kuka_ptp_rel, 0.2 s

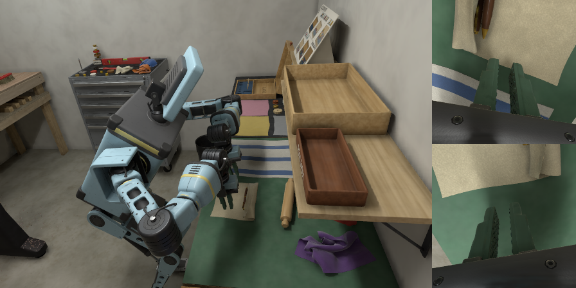R joints 130 56 -83 130 90 -94 -16, 440 -225 79, 16 0 -99, 99 -1 16, 14. L joints 130 10 -85 110 81 -97 7, 448 -26 75, 26 0 -96, -96 4 -26, 14. Torso joints 269. Base. Camera 566 -1022 833, -16 84 -52, 99 13 -8

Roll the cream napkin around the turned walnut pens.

R: PTP_REL {A1 -1.09, A2 -3.05, A3 -0.62, A4 -3.14, A5 -4.11, A6 1.11, A7 -0.31}
R: GRIP(9.3)
L: PTP_REL {A1 -0.94, A2 0.89, A3 -0.58, A4 -4.16, A5 -1.42, A6 1.37, A7 -4.96}
L: GRIP(9.1)
